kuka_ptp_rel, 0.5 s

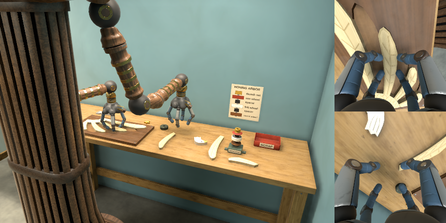R joints 53 13 -42 90 9 -100 -105, 591 -411 953, 0 1 -100, -9 100 1, 84, tips 0 -52 179, 53 0 179, 0 51 179, -52 0 179. L joints -41 -3 10 98 0 -95 63, 458 20 897, 0 0 -100, -85 -53 0, 57, tips 0 38 178, 40 -1 178, 0 -38 178, -37 0 178. Torso joints 658. Base. Camera -870 -900 1664, 86 34 -38, 37 -93 0

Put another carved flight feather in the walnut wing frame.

R: GRIP(84.2)
L: GRIP(65.4)
L: SET_thumb({thumb_x 0.0, thumb_y 7.5, thumb_z 1.2})
L: SET_index({index_x 8.7, index_y -2.3, index_z 1.4})
L: SET_middle({middle_x 2.0, middle_y -6.9, middle_z 0.8})
L: SET_ring({ring_x -7.2, ring_y 2.5, ring_z 0.9})
